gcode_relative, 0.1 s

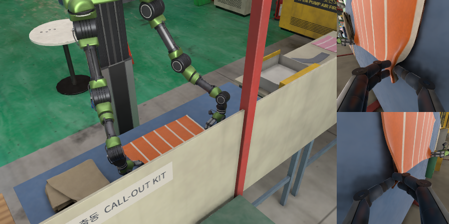R 581 -259 33, 6 77 -64, -7 64 76, 0, tips 0 -5 141, 12 7 144, -12 16 145. L 582 252 33, 5 -77 -64, 7 64 -76, 6, tips 0 11 143, 12 -12 145, -12 -12 145. Base. Camera 1692 -861 1367, -65 47 -60, 61 79 -4

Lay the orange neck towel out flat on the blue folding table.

T1 G91 G1 X0.0 Y0.0 Z0.0 A0.0 B0.0 C0.0 S42.6
T1 M100 (thumb) 0.0 -2.4 0.1
T1 M100 (index) 0.0 4.2 0.9
T2 G91 G1 X0.0 Y0.0 Z0.0 A0.0 B0.0 C0.0 S45.5
T2 M100 (thumb) 0.0 2.1 -0.5
T2 M100 (index) 0.0 -1.3 -0.3
T2 M100 (middle) 0.0 -1.3 -0.2
